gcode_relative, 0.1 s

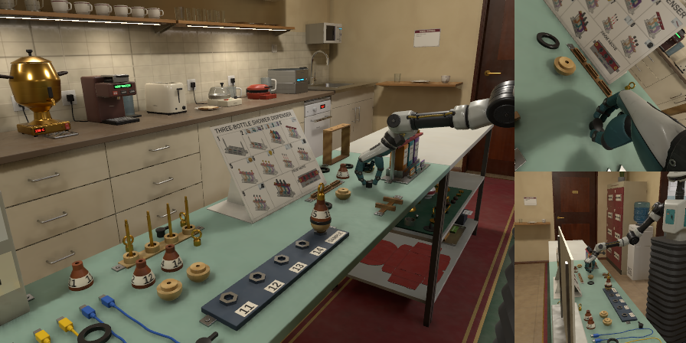R 504 -480 24, 0 -1 -100, 99 11 0, 21, tips 15 28 125, 24 64 126, 6 64 126, -10 40 66, -22 39 60. Base. Camera 348 835 459, 39 -87 -29, -92 -40 -3

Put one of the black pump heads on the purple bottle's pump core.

G91 G1 X0.0 Y0.0 Z0.0 A0.0 B0.0 C0.0 S5.7
M100 (thumb) 0.4 5.7 -1.7
M100 (index) 0.1 -1.6 -0.8
M100 (middle) 0.0 -1.6 -0.8
M100 (ring) 0.0 0.0 -1.5
M100 (little) 0.3 -0.1 -2.0
